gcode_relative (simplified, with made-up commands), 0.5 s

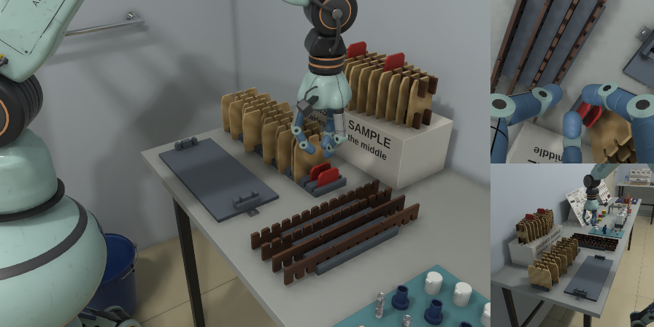R 405 -313 177, -1 1 -100, 26 97 0, 21, tips 0 -19 147, 16 9 146, -16 9 146. Base. Camera -193 -730 579, 59 62 -52, 70 -71 -5

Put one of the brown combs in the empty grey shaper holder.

G91 G1 X0.7 Y2.4 Z-94.9 A0.1 B-0.3 C1.0 S21.5
M100 (base) 0.2 0.3 0.0
